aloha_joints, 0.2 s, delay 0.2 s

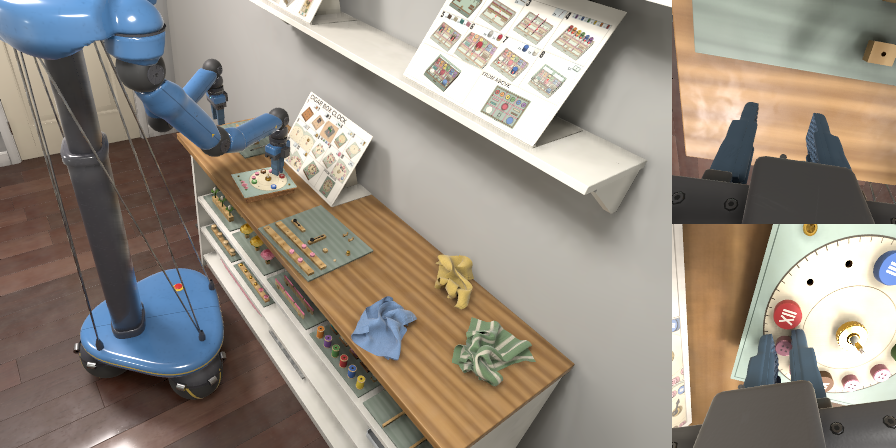R joints -38 32 59 0 -90 89, 509 115 849, 0 0 -100, -78 -62 0, 15. L joints 45 1 113 1 -110 -31, 336 472 904, 6 4 -100, 25 -97 -3, 44. Torso joints 730. Base. Camera 117 -1449 1862, 31 73 -61, 94 -32 10
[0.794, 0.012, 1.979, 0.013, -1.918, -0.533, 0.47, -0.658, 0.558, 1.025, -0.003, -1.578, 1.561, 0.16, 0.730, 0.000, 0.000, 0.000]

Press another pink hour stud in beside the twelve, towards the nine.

[0.794, 0.012, 1.979, 0.013, -1.917, -0.534, 0.47, -0.659, 0.558, 1.014, -0.002, -1.569, 1.562, 0.31, 0.730, 0.000, 0.000, 0.000]
